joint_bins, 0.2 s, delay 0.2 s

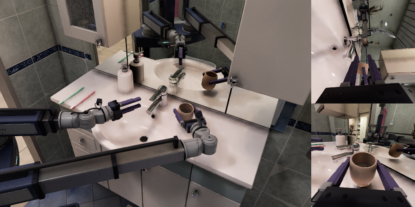R joints 0 218 218 84 -91 90, 883 70 92, -2 99 -11, 100 2 0, 74. L joints -12 20 3 -84 -31 -5, 690 155 106, 95 31 -5, 5 2 100, 27. Torso joints 595. Camera 537 -703 804, 21 75 -63, 97 -26 1

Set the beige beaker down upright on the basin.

127 130 130 118 133 129 206 128 128 128 128 128 128 86 128
